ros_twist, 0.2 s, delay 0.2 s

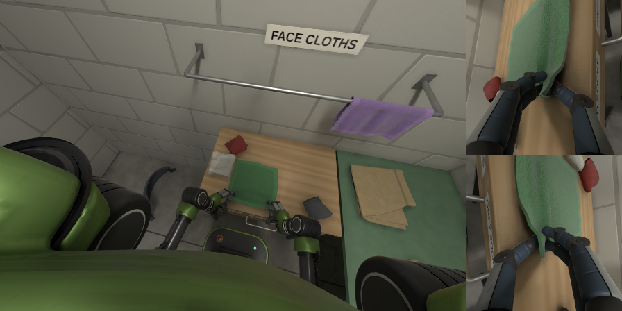R 324 -111 829, 66 44 -61, 68 0 73, 0, tips 0 -10 146, 12 5 147, -12 3 146. L 324 84 827, 62 -53 -58, -68 0 -73, 0, tips 0 9 146, 12 -4 147, -12 -2 147. Base. Head 14 60. Camera 95 16 1638, 49 12 -87, 24 -97 0

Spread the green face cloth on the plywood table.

right_twist: {linear: {x: -0.010, y: -0.002, z: -0.001}, angular: {x: 0.00, y: 0.00, z: 0.00}}
right_gripper: {position: 0.000}
right_thumb: {thumb_x: 0.000, thumb_y: 0.000, thumb_z: 0.000}
right_index: {index_x: 0.000, index_y: 0.000, index_z: 0.000}
right_middle: {middle_x: 0.000, middle_y: 0.000, middle_z: 0.000}
left_twist: {linear: {x: -0.006, y: 0.004, z: 0.000}, angular: {x: 0.00, y: 0.00, z: 0.00}}
left_gripper: {position: 0.000}
left_thumb: {thumb_x: 0.000, thumb_y: 0.000, thumb_z: 0.000}
left_index: {index_x: 0.000, index_y: 0.000, index_z: 0.000}
left_middle: {middle_x: 0.000, middle_y: 0.000, middle_z: 0.000}
cmd_vel: {linear: {x: 0.000, y: 0.000}, angular: {z: 0.00}}
head: {pan: 0.00, tilt: 0.00}
